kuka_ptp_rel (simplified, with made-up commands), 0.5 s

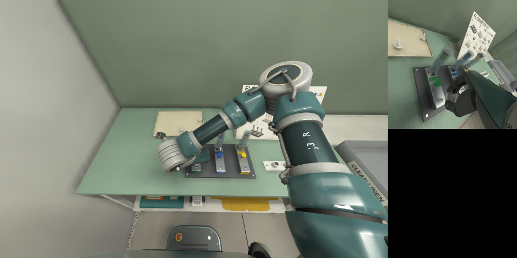R joints 99 9 -118 123 -109 99 -16, 384 -4 962, 1 0 -100, 66 -75 1, 19, tips 15 29 125, 24 61 125, 6 64 126, -10 43 56, -22 42 51. Torso joints 762. Base. Camera 131 0 1479, 64 1 -77, 2 -100 0

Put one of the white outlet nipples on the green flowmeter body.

PTP_REL {A1 -3.42, A2 -0.76, A3 -1.66, A4 -2.00, A5 -2.82, A6 -0.16, A7 1.34}
GRIP(3.6)
SET_thumb({thumb_x -0.1, thumb_y -0.2, thumb_z 0.1})
SET_index({index_x 0.1, index_y -0.9, index_z 0.0})
SET_torso({t1 -1.2})
